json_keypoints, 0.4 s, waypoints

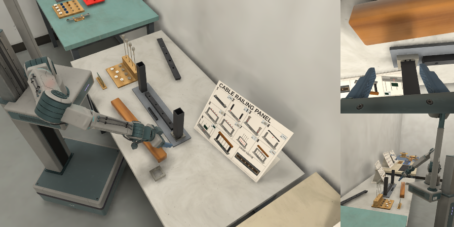R 638 -32 88, 45 46 -77, -71 70 0, 77. Base. Camera 849 -770 1220, -15 62 -77, 97 24 0
{"arm": {"points": [584.2, -86.4, 180.0, 673.1, -65.9, 88.2, 603.8, 2.6, 88.0]}, "base": [0.0, 0.0, 0.000]}

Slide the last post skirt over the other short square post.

{"arm": {"points": [576.3, -245.0, 154.0, 667.9, -225.0, 62.1, 590.4, -152.2, 62.2]}}
